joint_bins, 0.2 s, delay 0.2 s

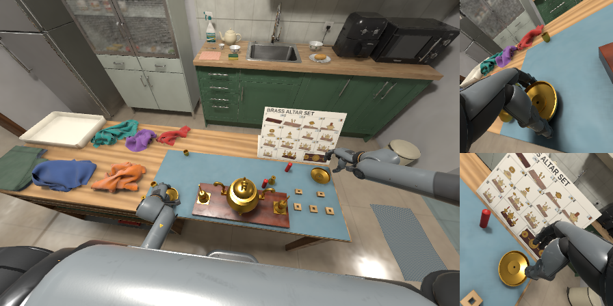R joints 52 79 -94 87 74 -6 21, 590 -440 138, 4 1 -100, 97 26 4, 52, tips 17 12 123, 27 81 125, 6 81 125, -13 40 67. L joints -32 12 -10 107 -20 -43 46, 371 343 33, 4 0 -100, -89 -46 -4, 96, tips 16 10 122, 29 -105 124, 6 -102 124, -17 -98 121. Torso joints 805. Base. Camera 125 9 772, 60 7 -80, 11 -99 0

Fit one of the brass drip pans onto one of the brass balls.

128 128 128 128 128 128 128 139 128 128 128 128 128 128 128 128 128 128 128 128 128 128 128 128 128 128 128 220 128 128 128 128 128 128 128 128 128 128 128 128 128 128 128 128
